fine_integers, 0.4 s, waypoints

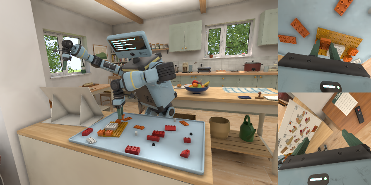R 644 -341 387, 25 -3 -97, -9 -100 1, 110. L 440 256 69, -1 1 -100, 71 71 0, 31. Base. Camera 839 1057 407, -56 -81 -21, -82 58 -5
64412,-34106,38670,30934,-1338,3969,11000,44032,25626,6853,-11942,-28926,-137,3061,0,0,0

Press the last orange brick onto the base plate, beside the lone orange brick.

64381,-34122,38705,30941,-1345,3971,11000,48161,18951,5018,-12271,-28856,-136,13,-7,5,0
